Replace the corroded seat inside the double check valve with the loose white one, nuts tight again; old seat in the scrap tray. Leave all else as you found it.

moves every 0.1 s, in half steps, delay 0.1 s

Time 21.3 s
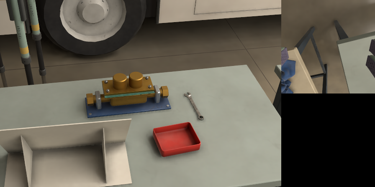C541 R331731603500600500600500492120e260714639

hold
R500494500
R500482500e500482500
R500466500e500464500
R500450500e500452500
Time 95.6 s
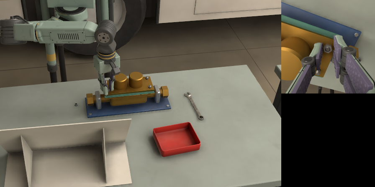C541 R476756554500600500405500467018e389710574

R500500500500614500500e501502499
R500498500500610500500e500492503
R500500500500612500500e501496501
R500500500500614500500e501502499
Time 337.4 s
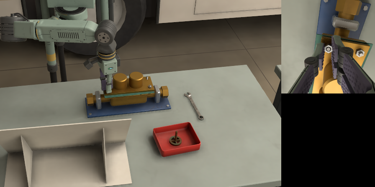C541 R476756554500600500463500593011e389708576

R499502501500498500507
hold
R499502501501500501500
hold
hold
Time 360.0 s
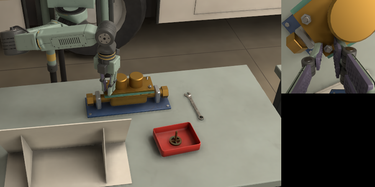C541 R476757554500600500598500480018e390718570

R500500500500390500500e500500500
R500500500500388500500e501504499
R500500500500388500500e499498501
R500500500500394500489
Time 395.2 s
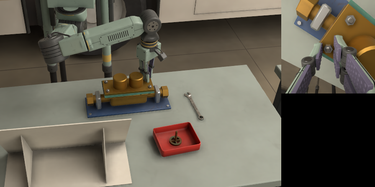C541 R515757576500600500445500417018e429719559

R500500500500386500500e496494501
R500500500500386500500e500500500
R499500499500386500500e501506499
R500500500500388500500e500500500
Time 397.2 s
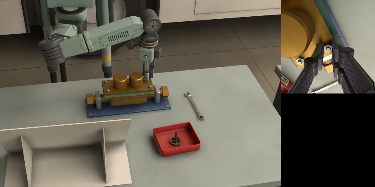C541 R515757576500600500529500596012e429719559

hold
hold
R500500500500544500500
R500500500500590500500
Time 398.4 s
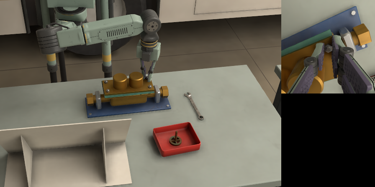C541 R514757576500600500591500458012e426710563

R501500501500612500500e499504499
R501500501499612499500e499502499
R501500501499612499500e501506496
R503500500500614500500e497498500
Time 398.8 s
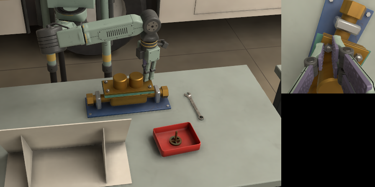C541 R514757576500600500532500405012e426710563

R503500500500612500500e500500500
R503500500500614500500e497496503
R503500500499614499500e500502500
R503500500499612499500e500506497
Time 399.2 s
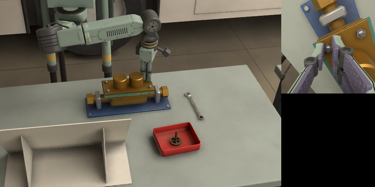C541 R514757576500600500454500411012e426710563

R503500500499614499500e500504497
R501500499500612500500e500500500
R501500499500614500500e499496501
R501500499500612500500e500500500
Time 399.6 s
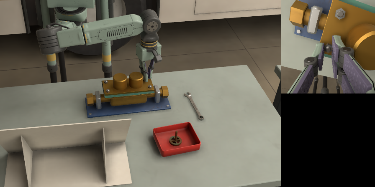C541 R514757576500600500404500471012e426710563

R501500499500614500500e499496501
R501500499500612500500e503506497
R500500500500608500500e500500500
R500500500500598500500
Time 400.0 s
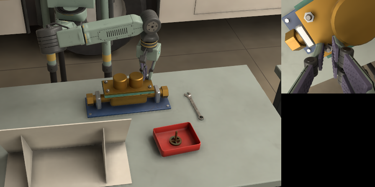C541 R514757576500600501412500548012e426710563

R500500500500568500500
R500500500499532501510
R500500500500510500506
R500500500500502500500
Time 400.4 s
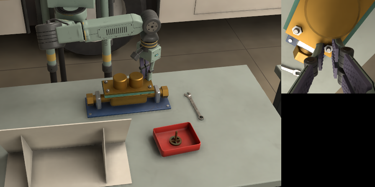C541 R515757576500600500432500573017e425707564

R500500500
hold
hold
R499482501
R497464503
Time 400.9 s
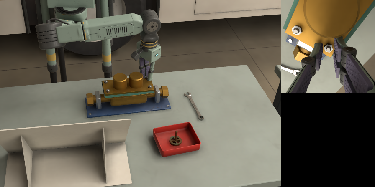C541 R515757576500600500432500573018e425706565

R486458512
R476466519
R476486519
R485508513e486508497
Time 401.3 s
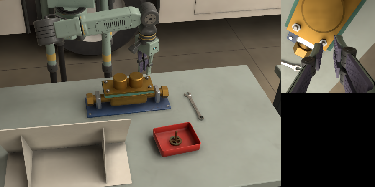C541 R511750578500600500432500573018e422703567

R492512509
R497506503
hold
hold
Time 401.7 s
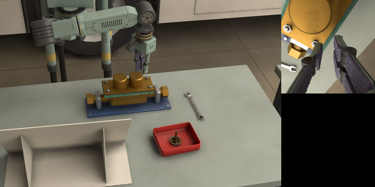C541 R510751580500600500432500573018e421704566

B496500500
B484497500
B468493501
B457491501
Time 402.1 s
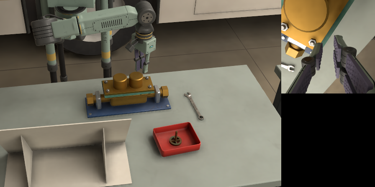C541 R509752585500600501432499573018e420704572

B457491501
B469493500
B485497500
hold
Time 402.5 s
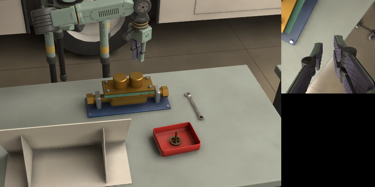C541 R505751600500600500432500573018e417704586

hold
hold
hold
hold
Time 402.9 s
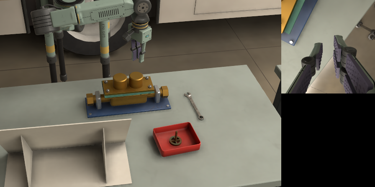C541 R506751599500600500432500573018e418704585

hold
R510490493500498500500
R524482487500496500500
R549484472500484500500
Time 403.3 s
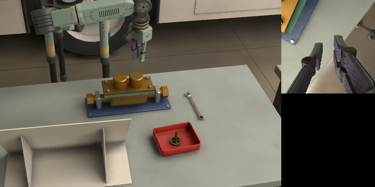C541 R508749597500600500431500572018e420704585

R569496458500472500503
R584510448500460500500
R590518445500452500504
R592524445499448499500
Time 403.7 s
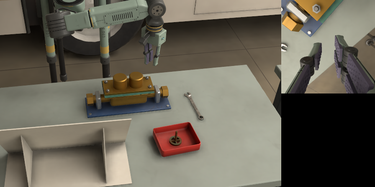C541 R524750588499600501414499552023e436708583

R592530445499448499503
R591536446499446499500
R590540448499448499500
R588546446497446497500
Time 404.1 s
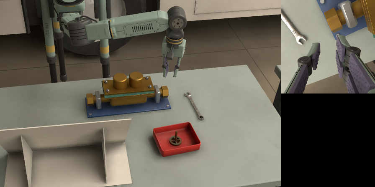C541 R543757576499600501401499516026e456716584

R584550448497448497500
R580558452497450497500
R573566456499454499500
R552564469499468499500
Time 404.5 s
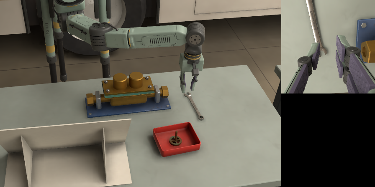C541 R559768567499600501402499481026e474724590

R529552481497484497500
R513532490497494497500
R506516494
hold
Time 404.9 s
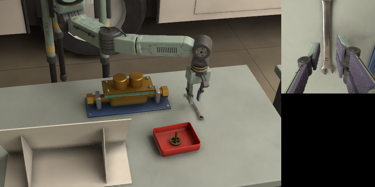C541 R563776564500600500403500474026e478728592

R500500500
hold
hold
R503514500
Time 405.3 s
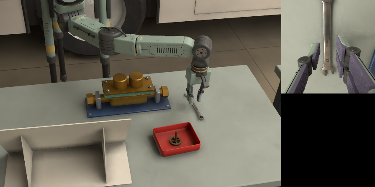C541 R563776564500600500403500474026e478728591

R503528500500498500500
R503534500
R500526500
R500516500
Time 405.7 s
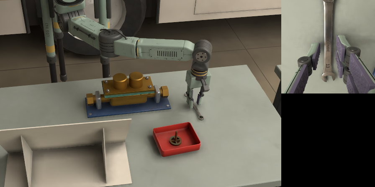C541 R564782564500600500404500473026e478731591

hold
hold
R500500500500500500473
hold
hold
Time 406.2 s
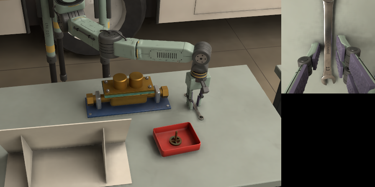C541 R564783564500600500404500473024e478731590

hold
hold
hold
hold
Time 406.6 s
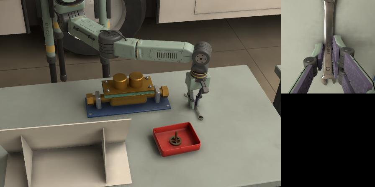C541 R564783564500600500404500473013e478731590

hold
hold
hold
R500484500
R500466500500498500500
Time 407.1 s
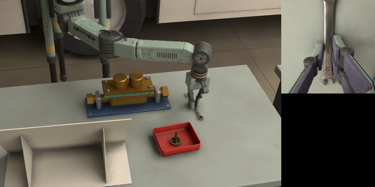C541 R564782564500600500404500473013e478731591

R497438500500486500500
R491420497500472500500
R479408490500452500500
R462412485500438500500
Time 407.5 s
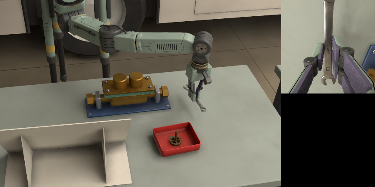C541 R562767563500600500410500456013e478724593

R443422478500430500500
R429438473500430500500
R422462469501432501500
R422482469501440501500
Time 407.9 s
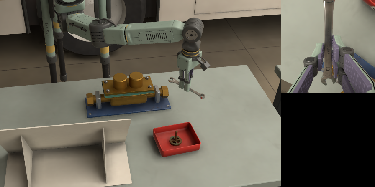C541 R548754558500600500442500418013e466718588

R439502477501458501500
R460512486500480500500
R482512493500492500500
R493506496
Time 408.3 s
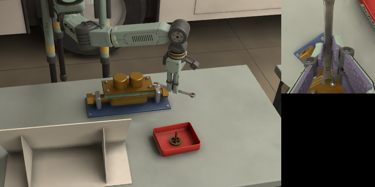C541 R539755554500600500460500408013e456718583

hold
hold
hold
R494506500
R487512502
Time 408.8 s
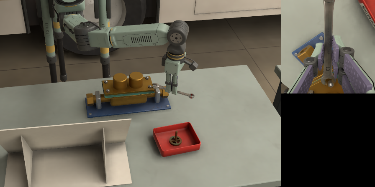C541 R538756554500600500460500408013e456719583

R483512503
R483504503
R483500503
R484500502501502501500
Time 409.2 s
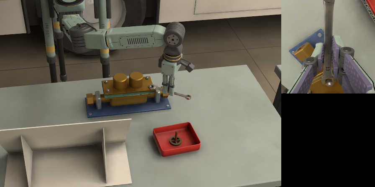C541 R535757555500600500460500408013e451719581

R490500499501504501500
R494500497501506501500
R493498493499512501500
R491498492499518501500
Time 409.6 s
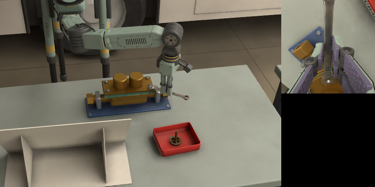C541 R534757554500600500456500410013e450719581

R488498486500528500500
R486500483501534501500e494506497
R483500480501540501500
R480500481500542503500
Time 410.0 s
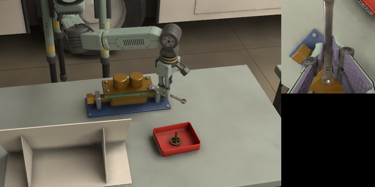C541 R532757551501600500438501422013e449720581

R479500482500542503500
R477500483500542503500
R476500485500542503500
R474500486500542503500
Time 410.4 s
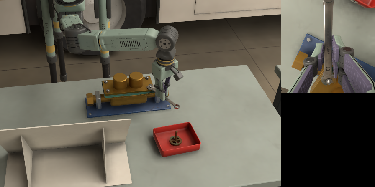C541 R528757547501600500418501442013e447719580

R473500488500542503500
R473500491500542503500
R470500491500544503500
R472498492501542501500
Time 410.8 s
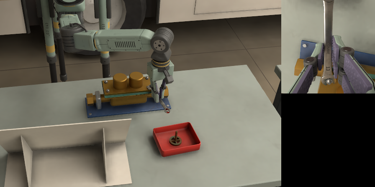C541 R523757545501600500405500468013e443718580

R472498495501542501500
R473498496501542501500
R470498499500544503500
R469498500500544503500
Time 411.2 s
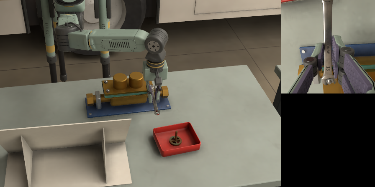C541 R519757544501600500400501494013e438717579

R470500502500542503500
R472500503503538503500
R477500503503530503500
R483500503501522504500
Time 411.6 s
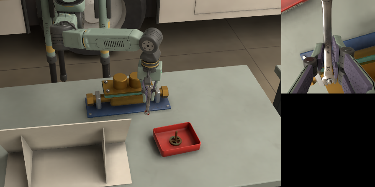C541 R515757544502600500401502516013e433716579

R486498503501516504500
R489498503501512504500
hold
hold
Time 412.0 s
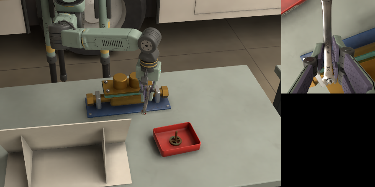C541 R514757544501600499402501521013e432716579

R494500503503502503500
R499500501503496503500
R501498501501492501500
R501496501501492501500
R501484501501494501500
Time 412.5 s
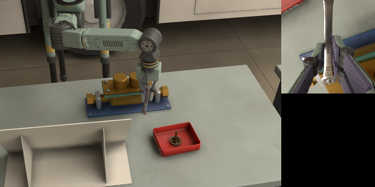C541 R514757544500600500401500517013e433716579

R500468500501492501500
R497446500500480500500
R491430497500464500500
R479422496500446500500
